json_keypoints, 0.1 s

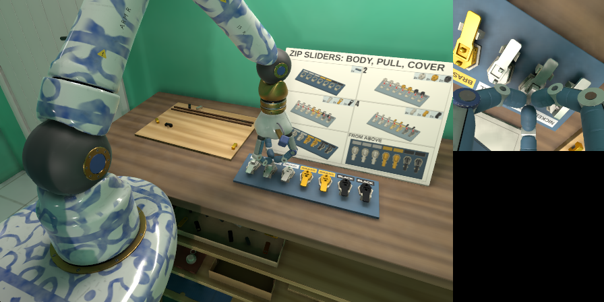R 443 -212 39, 1 -6 -100, 0 100 -6, 8, tips 0 -11 132, 11 6 132, -11 7 133. Base. Camera -166 -344 496, 76 33 -57, 39 -92 -2
{"arm": {"points": [442.0, -204.6, 158.8, 443.1, -226.2, 39.9, 443.1, -197.8, 38.2], "thumb": [0.0, -11.4, 132.4], "index": [10.7, 6.0, 132.4], "middle": [-11.1, 6.6, 132.6]}, "base": [0.0, 0.0, 0.000]}

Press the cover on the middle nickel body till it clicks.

{"arm": {"points": [442.6, -214.0, 158.8, 443.2, -224.2, 38.8, 443.2, -203.9, 38.8], "thumb": [0.0, -7.4, 132.4], "index": [6.7, 4.0, 132.4], "middle": [-8.0, 4.2, 132.5]}}
